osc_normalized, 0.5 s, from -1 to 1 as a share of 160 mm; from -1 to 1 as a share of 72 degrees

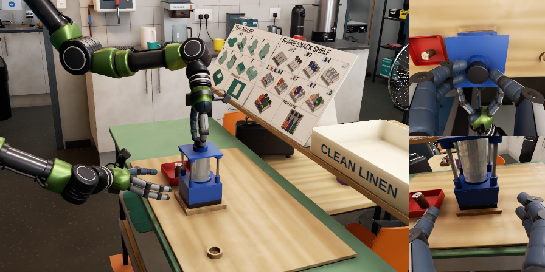R 426 -159 100, 96 1 -28, 0 -100 0, 119, tips 0 -69 146, 12 67 147, -12 68 147. L 551 -157 213, 0 1 -100, -14 -99 -1, 32, tips 0 26 145, 12 -23 146, -12 -24 146. Base. Camera 166 -1206 644, 33 87 -35, 94 -35 1

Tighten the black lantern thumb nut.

[0.000, 0.000, 0.000, 0.000, 0.000, 0.000, -0.88, 0.000, 0.000, 0.000, 0.000, 0.000, 0.000, 0.000, 0.000, 0.000, 0.004, -0.001, 0.001, -0.006, -0.003, 0.247, 0.43, 0.000, 0.006, 0.000, 0.000, -0.014, 0.000, 0.000, -0.007, 0.000, 0.000, 0.000, 0.000]
